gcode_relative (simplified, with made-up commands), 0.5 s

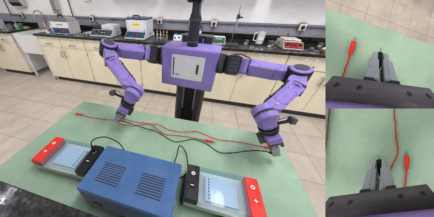R 502 -277 60, 18 -53 -83, -95 -32 0, 11. L 425 484 62, -3 51 -86, 98 21 8, 11. Base. Camera 974 177 583, -75 -29 -59, -37 93 1

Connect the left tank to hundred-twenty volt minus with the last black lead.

T1 G91 G1 X28.4 Y95.4 Z12.5 A-0.2 B0.2 C27.0 S0.0
T2 G91 G1 X70.9 Y-110.0 Z27.5 A-24.0 B-10.7 C13.3 S0.0
